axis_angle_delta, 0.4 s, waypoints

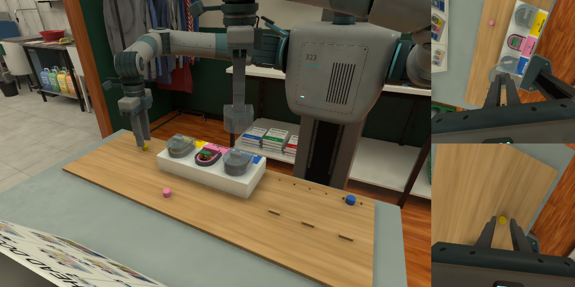R 504 -477 902, 0 0 -100, -93 -37 0, 36. L 508 -94 1113, -1 0 -100, -84 -54 1, 12. Camera 971 187 1327, -69 -52 -50, -59 81 -3

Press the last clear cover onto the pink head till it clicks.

right position: 0.0 0.0 0.0; rotation: 0.40 -0.91 0.03 0.1
left position: -0.9 -9.9 -3.2; rotation: -0.01 -0.02 -1.00 23.1; gripper: 0.0
